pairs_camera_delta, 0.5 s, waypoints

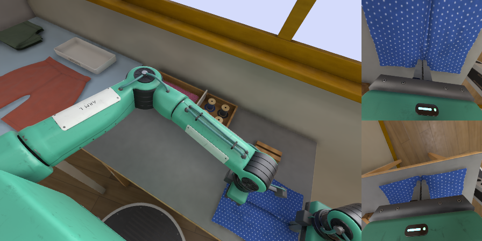R 356 332 522, -6 55 83, -52 69 -50, 2. L 172 238 572, -6 56 83, -53 68 -50, 1. Base. Camera 609, 6 -56 -83

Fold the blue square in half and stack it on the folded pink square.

R: position x=+4 y=-25 z=-37 rotation rx=+0.1 ry=+0.1 rz=+0.0 grip=-2 | L: position x=+3 y=-25 z=-37 rotation rx=-0.1 ry=-0.2 rz=+0.1 grip=+1 | base forward=+0 left=+0 turn_left=+0.0
